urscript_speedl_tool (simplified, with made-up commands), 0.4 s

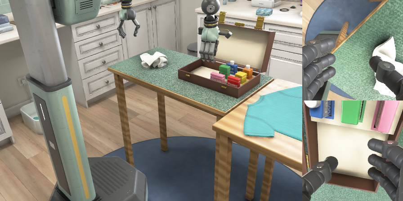R 237 534 1341, 5 99 10, -54 12 -83, 41, tips 0 -30 145, 23 29 147, 0 29 147, -23 29 147. L -164 522 1734, -1 100 0, 100 1 -9, 47, tips 0 33 145, 23 -31 147, 0 -32 147, -23 -31 147. Base. Camera 1462, -4 49 87, 100 8 0

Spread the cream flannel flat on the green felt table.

right: speedl(in_tool([-0.289, -0.003, 0.003, 0.58, -0.21, -0.87]), a=5)
right: rq_move(161)
right: set_thumb([0.000, 0.000, 0.000])
right: set_index([0.000, 0.000, 0.000])
right: set_middle([0.000, 0.000, 0.000])
right: set_ring([0.000, 0.000, 0.000])
left: speedl(in_tool([-0.018, 0.121, 0.063, 0.00, 0.00, 1.06]), a=5)
left: rq_move(159)
left: set_thumb([0.000, 0.000, 0.000])
left: set_index([0.000, 0.000, 0.000])
left: set_middle([0.000, 0.000, 0.000])
left: set_ring([0.000, 0.000, 0.000])
set_base([0.000, 0.000, 0.000])
